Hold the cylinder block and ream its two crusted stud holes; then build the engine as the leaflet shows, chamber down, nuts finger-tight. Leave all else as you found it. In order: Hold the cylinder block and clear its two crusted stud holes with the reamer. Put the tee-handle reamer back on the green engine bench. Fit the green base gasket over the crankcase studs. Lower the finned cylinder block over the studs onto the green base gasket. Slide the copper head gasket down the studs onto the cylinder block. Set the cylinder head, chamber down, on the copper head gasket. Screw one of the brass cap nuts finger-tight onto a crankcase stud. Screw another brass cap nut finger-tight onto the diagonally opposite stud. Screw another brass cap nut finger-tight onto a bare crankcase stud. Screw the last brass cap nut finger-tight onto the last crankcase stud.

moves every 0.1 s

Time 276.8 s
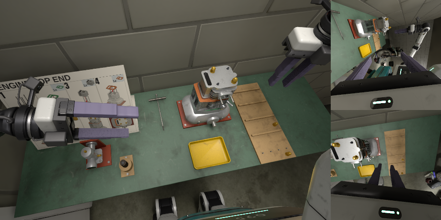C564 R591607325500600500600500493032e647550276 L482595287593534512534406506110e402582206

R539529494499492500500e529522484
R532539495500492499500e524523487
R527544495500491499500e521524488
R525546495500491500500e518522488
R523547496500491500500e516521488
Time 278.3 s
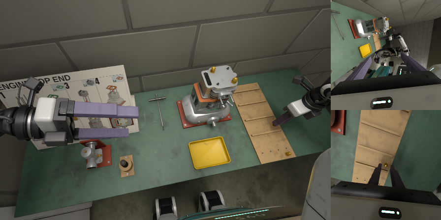C564 R625667318500600500594500534032e668578260 L482595287593534512534406506110e402583206

R500499500
R500500500
R500505500500500499500
R500511500500499499500
R500516500
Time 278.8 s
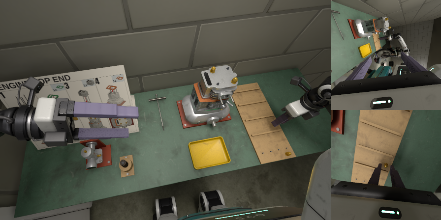C564 R625669318501600500594499535032e667579261 L482595287593534512534406506110e402583206

R500517500
R500511500
R500503500
hold
hold
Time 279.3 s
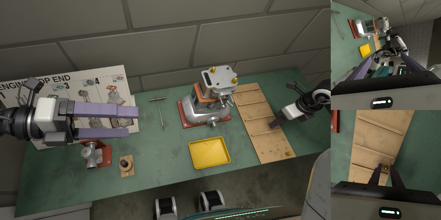C564 R625674318501600500594499535032e667580262 L482595287593534512534406506110e402583206

R500500500500500500468
hold
hold
hold
hold
